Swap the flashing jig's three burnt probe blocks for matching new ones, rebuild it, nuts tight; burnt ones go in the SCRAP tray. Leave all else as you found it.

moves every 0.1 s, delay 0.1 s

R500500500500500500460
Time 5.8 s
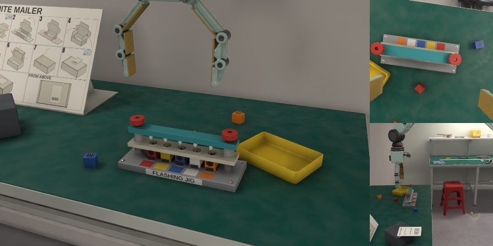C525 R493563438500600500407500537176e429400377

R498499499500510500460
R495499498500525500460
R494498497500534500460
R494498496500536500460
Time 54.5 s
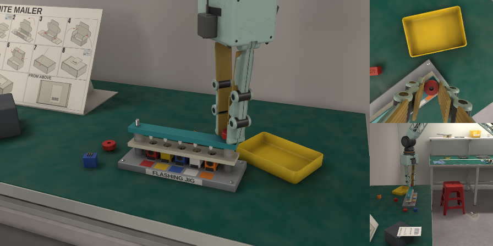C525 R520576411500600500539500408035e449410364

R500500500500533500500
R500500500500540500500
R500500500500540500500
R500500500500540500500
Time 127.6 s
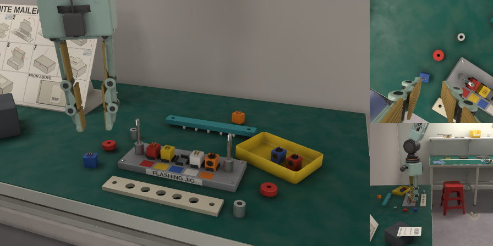C525 R454578423502600500600498504043e414390377

R493525499500505502500
R499513500
hold
hold
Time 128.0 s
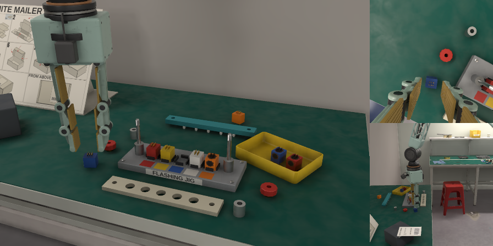C525 R451588423500600500600500497043e417397383

hold
R500507501
R500513501500501500500
R500517501
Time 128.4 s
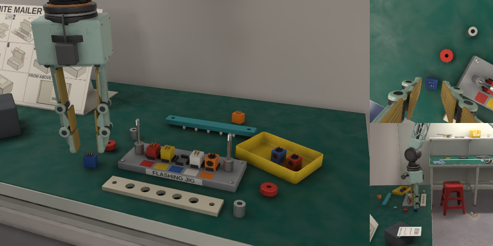C525 R451589423500600500600500497043e418397384

R500515500
R500511500
R500507500
hold
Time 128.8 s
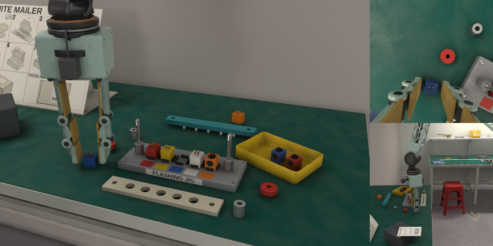C525 R451595423500600500600500497043e420402387

hold
hold
R500500500500500500479
hold
hold
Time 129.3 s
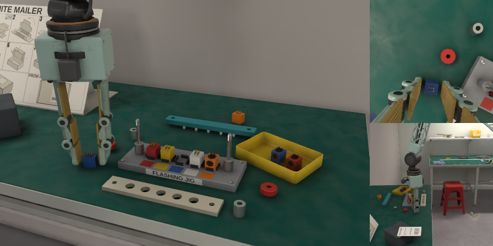C525 R451595423500600500600500497043e420403387

hold
hold
hold
hold
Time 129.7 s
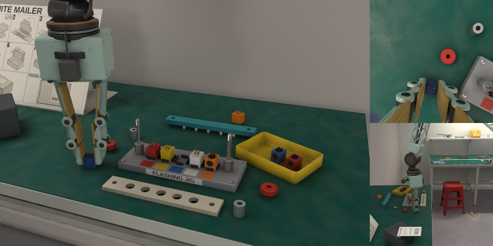C525 R451595423500600500600500497024e420403387

R500497500500500500496
R500490500500498500500
R502476499500491500500
R507464499500483500500
R518455499500476501500
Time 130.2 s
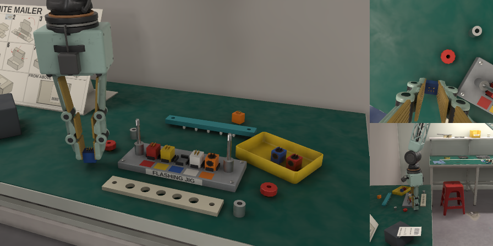C525 R451591423501600500600499503024e418399385

R530453499499472501500
R542459497499471501500
R550470496499471500500
R558484496500470499500
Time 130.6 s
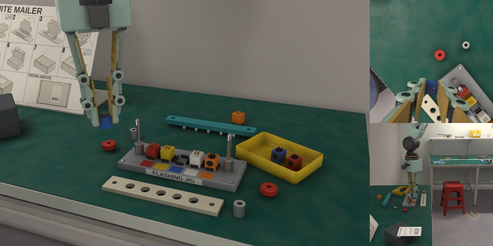C525 R463571423500600500591500541024e417389373

R560496496500470499500
R558513496500470499500
R551528496500471498500
R535537497501475497500
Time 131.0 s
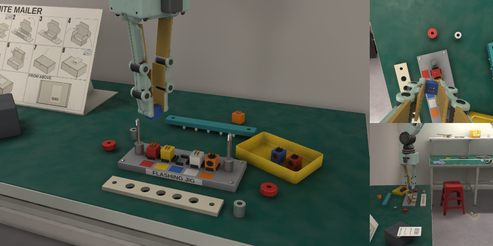C525 R488568421497600500563502578024e430396369

R519540498501479497500
R508537499501488497500
R502531500500496498500
R500517499
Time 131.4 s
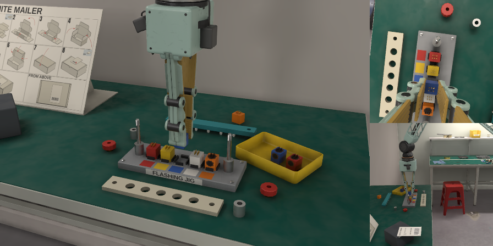C525 R498584420499600500537501593024e441408373

R499506500
hold
hold
R501502500500500500500
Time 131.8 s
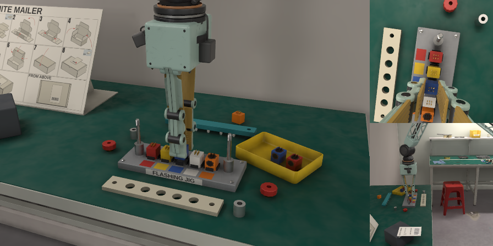C525 R498589420500600500536500593024e442411374

R501503500
R500505500
R500505500
R500505500
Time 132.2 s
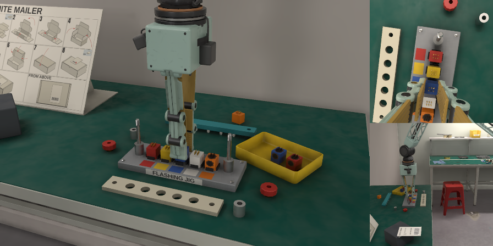C525 R498590420500600500536500593024e443412375

R500504500
hold
hold
R500500500
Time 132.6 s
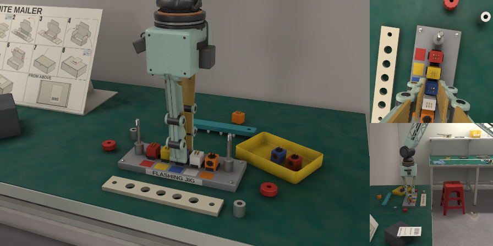C525 R498591420500600500536500593024e443412375

hold
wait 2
R500500500500500500518
hold
hold
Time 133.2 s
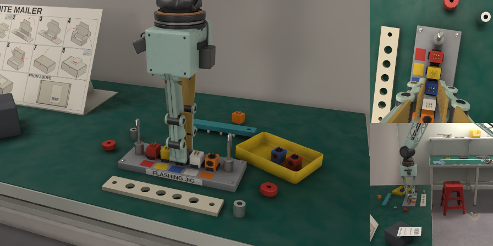C525 R498591420500600500536500593027e443412375

hold
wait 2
R500498500
R500492500
R505484498
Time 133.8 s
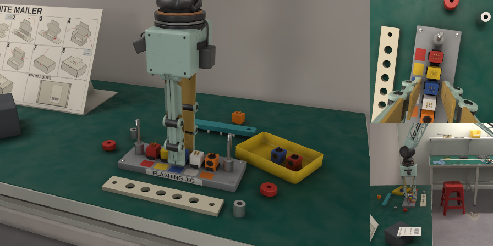C525 R498591420500600500536500593042e443412375

R516477494
R527481489
R534496486
R531513489
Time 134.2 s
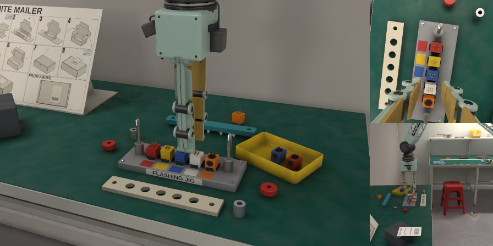C525 R504583417500600500536500593042e443409371

R518524494
R505524498
R500514500
hold
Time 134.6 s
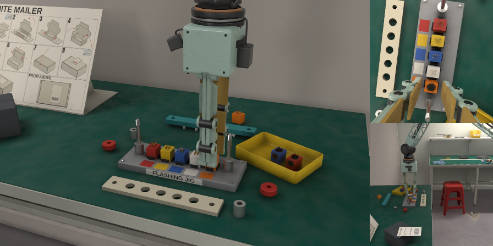C525 R513591414499600500536501593043e451417370

hold
hold
R500500500500500500479
hold
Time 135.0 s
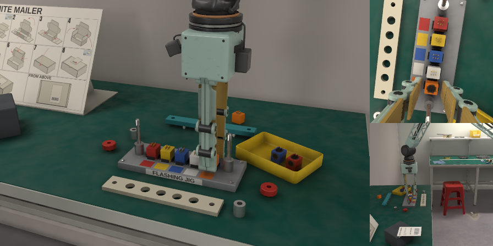C525 R513592414500600500536500593043e451417370

R500500500
hold
hold
hold
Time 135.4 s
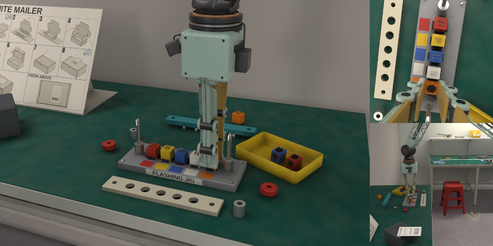C525 R513591414500600500536500593024e451417370

R500496500500500500496
R500486500
R500476500
R500470500
R500468500
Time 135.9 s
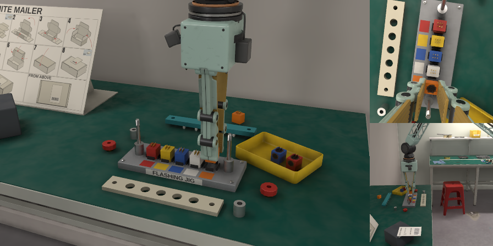C525 R513586414500600500536500593024e449413369

R500467500
R505469503500502500500
R517471511500508501500
R530481520499514501500
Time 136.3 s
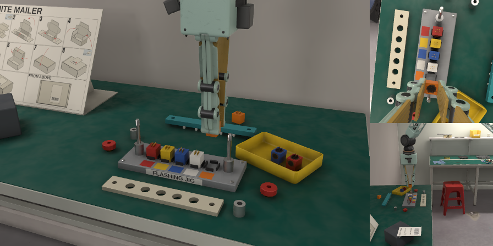C525 R513572415501600501537499593024e444405365

R542502528499517501500
R547522532500518499500
R546535530501518498500
R537537524502516497500
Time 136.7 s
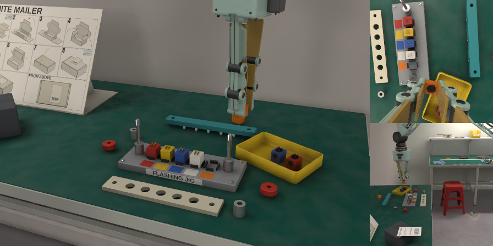C525 R530570425498600498558503581024e452419371

R523534515502512497500
R511525508502508497500
R504512503502504497500
R501504500
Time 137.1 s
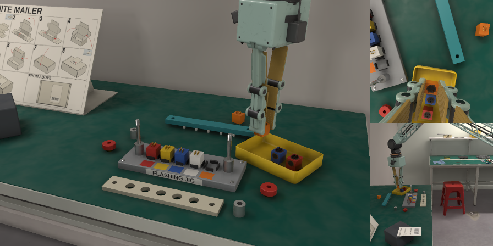C525 R541584432498600499573502569024e460436376

hold
R500501500
hold
hold
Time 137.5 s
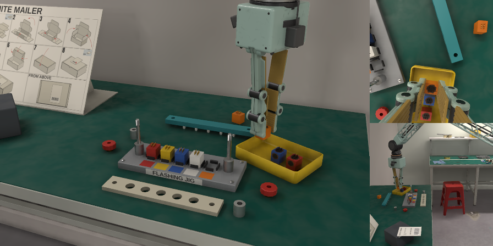C525 R541585432500600500573500568024e460435376

R500506500
R500512500
R500517500
R500517500
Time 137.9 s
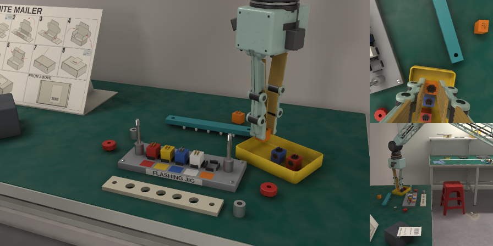C525 R541587433500600500573500568024e461437376

R500514500
R500511500
R500507500
R500505500
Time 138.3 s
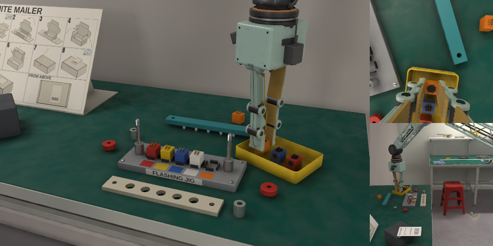C525 R541593433500600500573500568024e462441377

R500503500
hold
hold
R500501500500500500518
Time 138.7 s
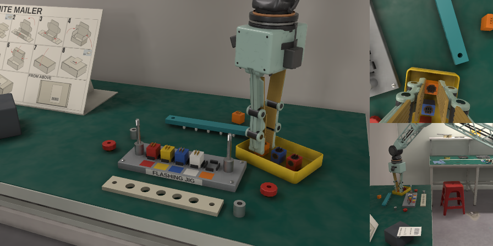C525 R541594433500600500573500568024e462442377

hold
hold
hold
R500497500
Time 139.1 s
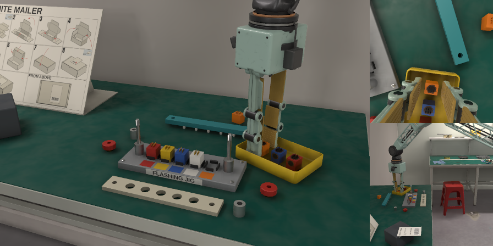C525 R541595433500600500573500568043e462442377

R500491500
R499483503500494500500
R498475511500479500500
R497472521500467500500
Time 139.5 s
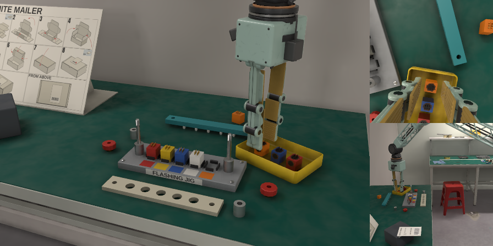C525 R541590434500600500568500574043e461439377

R495478530500463500500
R493488536499462500500
R493495540499461500500
R493498541500462500500
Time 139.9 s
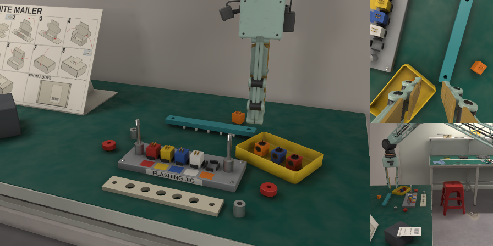C525 R538581447500600500517500598043e457439382

R494501540501462500500
R493505540501462500500
R493508540501462500500
R494512536501464500500
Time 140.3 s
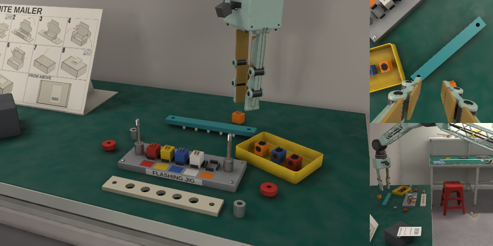C525 R535582464499600499460501592042e455449392

R496515527501469500500
R497515518502478499500
R499509508502489499500
hold
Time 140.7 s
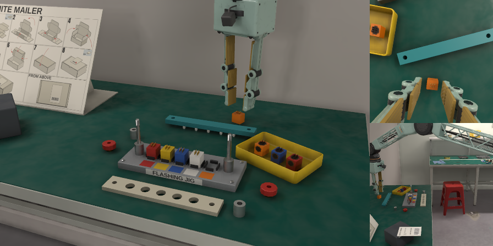C525 R534587475500600499427500568043e454461399

hold
hold
R500507501
R500513501
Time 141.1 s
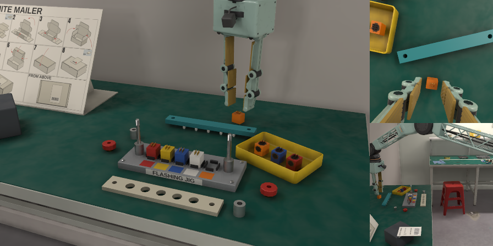C525 R534587475500600500426500567043e454461399

R500517501
R500514501
R500510500
R500508500
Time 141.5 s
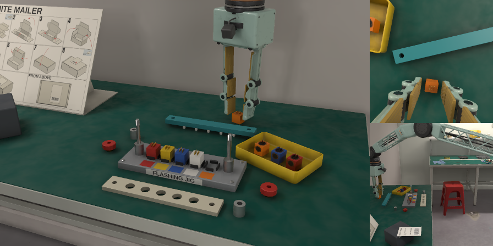C525 R534594475500600500426500568043e454465400

hold
hold
hold
R500500500500500500479
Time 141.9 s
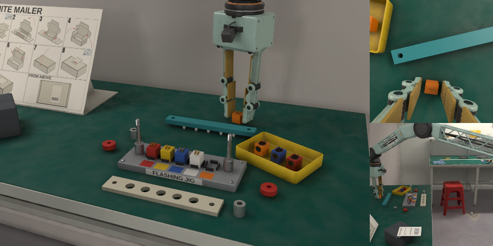C525 R534595475500600500426500568042e455466400

hold
hold
hold
hold
hold
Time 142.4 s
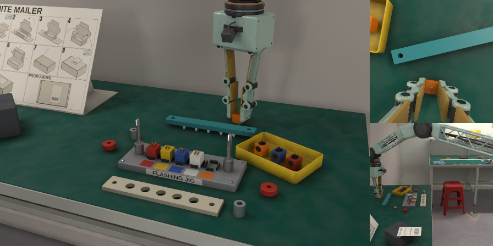C525 R534595475500600500426500568025e455466400

R500499500
R500496500500500500496
R499491498500502500500
R496480489500509500500
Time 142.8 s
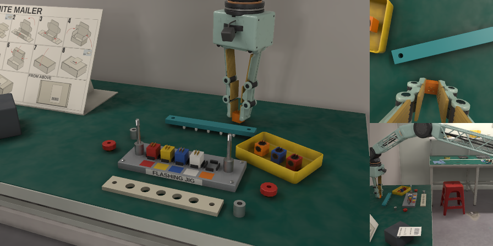C525 R534594475500600500427500568024e455465400

R492470478500517500500
R488465466500522501500
R486469458499524501500
R484472450499526502500
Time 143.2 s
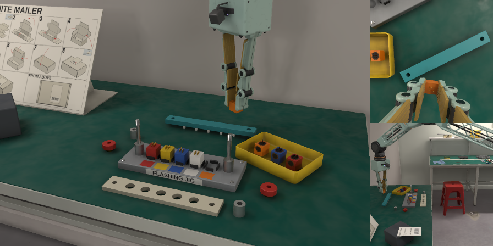C525 R530582464502600502447500585024e452447394

R482472446498527502500
R481476443498528503500
R480480442498529503500
R481486440498529502500
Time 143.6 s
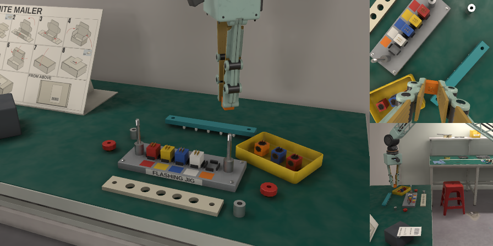C525 R522571441502600502486498599024e447421380

R480492439498529502500
R483506448498526503500
R488521463498523503500
R494529480497515502500
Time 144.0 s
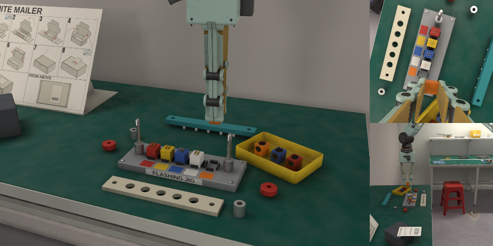C525 R514571417501600503527497596024e443405366

R498527492497506501500
R500524499
R501523501
R500521501
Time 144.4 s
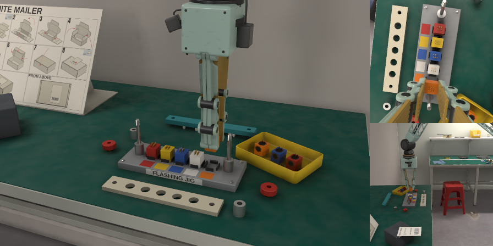C525 R513583414499600499536501593024e448412368

R500519500
R500512500
hold
hold
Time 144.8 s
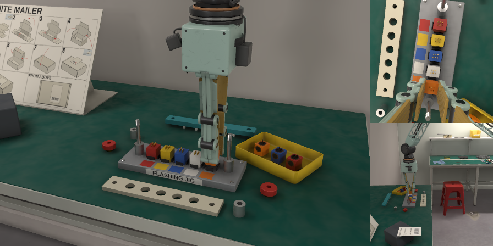C525 R513589414500600500536500593024e450415369

hold
R500503500
R500504500
R500505500
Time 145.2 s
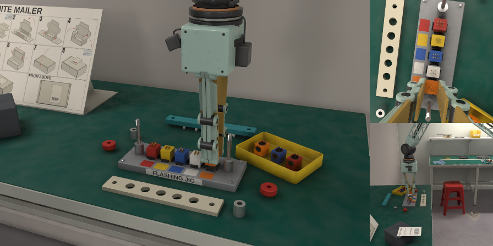C525 R513589414500600500536500593024e450415369

R500505500
R500505500
R500504500
hold
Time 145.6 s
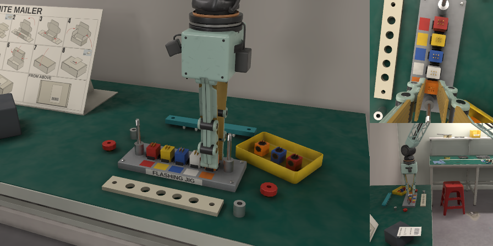C525 R513591414500600500536500593024e451417370

hold
R500500500
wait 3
R500500500500500500532
hold
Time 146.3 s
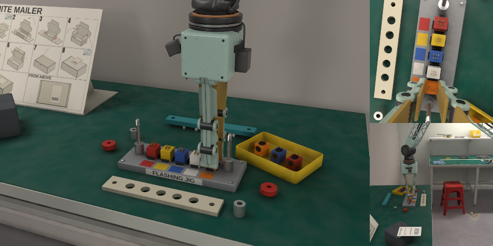C525 R513591414500600500536500593024e451417370

hold
hold
hold
hold
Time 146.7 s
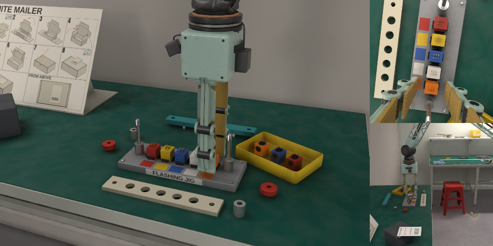C525 R513591414500600500536500593056e451417370

R500498500
R500492500
R497484498
R490474492
R479473484
